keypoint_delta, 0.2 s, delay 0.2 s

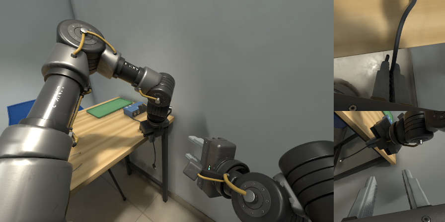R 68 278 313, -36 28 89, 13 -93 35, 40. L -67 425 538, -18 94 29, 84 0 54, 3. Camera 1184, 0 47 88, 100 0 0

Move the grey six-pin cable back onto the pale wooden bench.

R500500500500500499500500500 L474421498499498502505498509
